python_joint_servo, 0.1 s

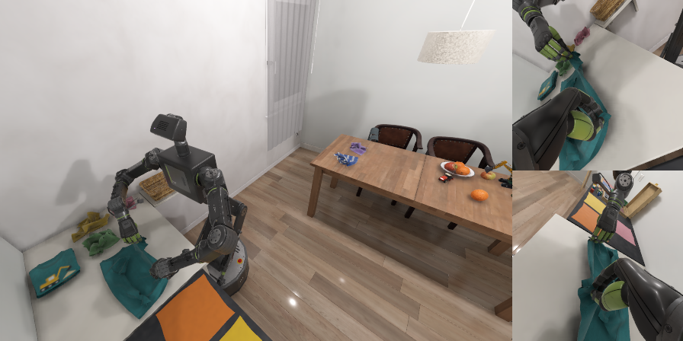R joints 42 52 -59 122 69 -59 -11, 369 -106 876, -1 2 -100, 35 94 2, 0, tips 16 42 122, 20 56 126, 5 54 124, -12 50 122, -28 52 109. L joints 81 51 -116 102 118 -33 -71, 396 143 809, 7 -5 -100, 10 99 -4, 0, tips 18 -46 120, 21 -61 125, 4 -59 125, -13 -55 121, -28 -56 109. Torso joints 435. Base. Camera 537 813 1774, -67 -46 -58, -55 84 -4
right.servo_j([0.734, 0.911, -1.024, 2.132, 1.210, -1.029, -0.186])
right.gripper.move(0.000)
right.move_thumb(0.016, 0.042, 0.122)
right.move_index(0.020, 0.056, 0.126)
right.move_middle(0.005, 0.054, 0.124)
right.move_ring(-0.012, 0.050, 0.122)
right.move_little(-0.028, 0.052, 0.109)
left.servo_j([1.420, 0.882, -2.017, 1.780, 2.053, -0.571, -1.236])
left.gripper.move(0.000)
left.move_thumb(0.018, -0.046, 0.120)
left.move_index(0.021, -0.061, 0.125)
left.move_middle(0.004, -0.059, 0.125)
left.move_ring(-0.013, -0.055, 0.121)
left.move_little(-0.028, -0.056, 0.109)
torso.move(0.435)
base.move(0.000, 0.000, 0.000)

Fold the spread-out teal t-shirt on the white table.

right.servo_j([0.798, 0.868, -1.012, 2.009, 1.355, -1.076, -0.317])
right.move_thumb(0.017, 0.052, 0.118)
right.move_index(0.020, 0.046, 0.122)
right.move_middle(0.005, 0.051, 0.123)
left.servo_j([1.442, 0.842, -1.985, 1.706, 2.120, -0.671, -1.237])
left.move_thumb(0.018, -0.061, 0.113)
left.move_index(0.020, -0.045, 0.119)
left.move_middle(0.004, -0.052, 0.122)
left.move_little(-0.028, -0.057, 0.109)
